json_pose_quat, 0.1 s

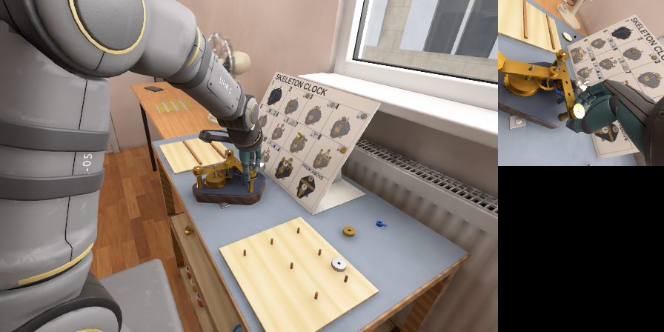R 428 292 89, 0 -2 -100, 76 65 -2, 29, tips 13 19 105, 20 60 106, 6 60 105. Base. Camera 158 -196 428, 41 76 -50, 88 -47 1
{"arm": {"position": [0.428, 0.292, 0.089], "rotation": [0.003, 0.416, 0.909, -0.010], "gripper": 0.029, "thumb": [0.013, 0.019, 0.105], "index": [0.020, 0.060, 0.106], "middle": [0.006, 0.060, 0.105]}, "base": [0.000, 0.000, 0.000]}

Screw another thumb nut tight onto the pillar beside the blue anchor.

{"arm": {"position": [0.429, 0.292, 0.090], "rotation": [-0.002, 0.196, 0.981, -0.005]}}
